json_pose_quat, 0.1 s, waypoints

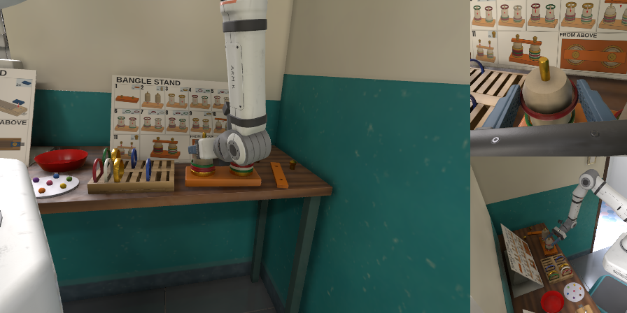R 551 258 97, 18 93 -31, 98 -19 0, 67. Base. Camera 164 -290 302, 64 70 -32, 75 -66 7
{"arm": {"position": [0.551, 0.258, 0.097], "rotation": [0.373, -0.626, -0.514, -0.452], "gripper": 0.067}, "base": [0.000, 0.000, 0.000]}

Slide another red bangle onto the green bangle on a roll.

{"arm": {"position": [0.551, 0.258, 0.075], "gripper": 0.063}}
